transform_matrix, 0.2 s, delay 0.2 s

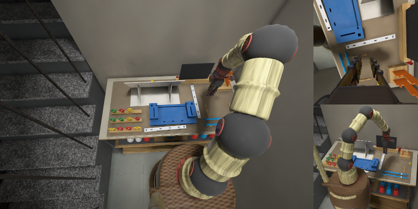R 542 -273 209, 0 0 -100, 97 -24 0, 28. Base. Camera 43 179 1035, 48 -7 -88, -14 -99 0
matrix: 0.245 0.970 0.002 0.542 0.970 -0.245 0.000 -0.273 0.000 0.002 -1.000 0.209; gripper: 0.028
base: 0.000 0.000 0.000

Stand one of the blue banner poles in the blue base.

matrix: 0.161 0.987 0.002 0.463 0.987 -0.161 -0.005 -0.338 -0.005 0.003 -1.000 0.190
